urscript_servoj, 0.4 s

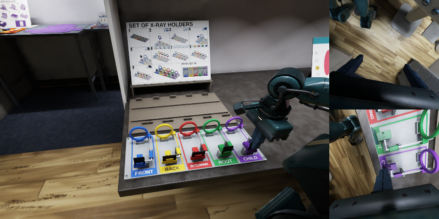R joints 85 109 -87 129 -90 88 -50, 255 -444 80, -1 0 -100, 94 -35 -1, 0. L joints 24 112 -3 125 120 -96 31, 285 379 242, 0 0 -100, 0 100 0, 110. Torso joints 273. Base. Head -29 37. Camera 105 -42 460, 70 -39 -60, -48 -87 0
servoj([1.4780, 1.9034, -1.5186, 2.2518, -1.5653, 1.5281, -0.8640]) # right
rq_move(255) # right
servoj([0.4235, 1.9633, -0.0514, 2.1732, 2.0926, -1.6751, 0.5374]) # left
rq_move(0) # left
set_torso([0.273])
set_base([0.000, 0.000, 0.0000])
set_head([-0.5060, 0.6467])

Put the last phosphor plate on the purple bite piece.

servoj([1.4743, 1.9030, -1.5238, 2.2515, -1.5696, 1.5204, -0.8637]) # right
set_head([-0.5036, 0.6467])
